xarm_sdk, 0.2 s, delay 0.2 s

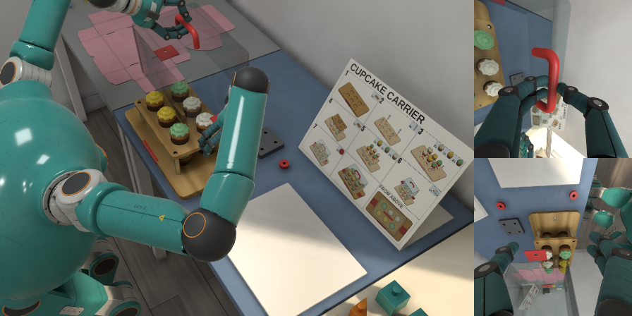R 431 -222 239, 0 38 -92, -100 0 0, 110, tips 0 -64 146, 12 63 147, -12 63 147. L 472 64 383, 80 2 -60, 60 1 80, 10, tips 0 13 145, 12 -14 147, -12 -14 147. Base. Camera 27 -941 1044, 35 59 -73, 86 -52 -1
right.set_servo_cartesian([430.7, -221.7, 239.2, 179.9, 22.5, -89.9])
right.set_gripper_position(739)
right.move_thumb(0.0, -63.8, 145.6)
right.move_index(11.5, 63.2, 146.9)
right.move_middle(-11.5, 62.7, 146.7)
left.set_servo_cartesian([472.3, 64.0, 383.0, 127.0, -0.2, 91.0])
left.set_gripper_position(66)
left.move_thumb(0.0, 12.9, 144.6)
left.move_index(11.5, -13.8, 146.5)
left.move_middle(-11.5, -14.2, 146.7)
base.move(0.0, 0.0, 0.0)

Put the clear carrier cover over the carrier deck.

right.set_servo_cartesian([430.5, -221.8, 238.6, 179.9, 22.4, -89.9])
right.move_thumb(0.0, -63.5, 145.6)
right.move_index(11.5, 62.3, 146.7)
right.move_middle(-11.5, 63.1, 146.6)
left.set_servo_cartesian([422.2, 49.7, 375.9, 127.4, -0.4, 90.5])
left.set_gripper_position(0)
left.move_thumb(0.0, -8.8, 133.3)
left.move_index(11.5, 5.6, 137.7)
left.move_middle(-11.5, 5.3, 137.5)
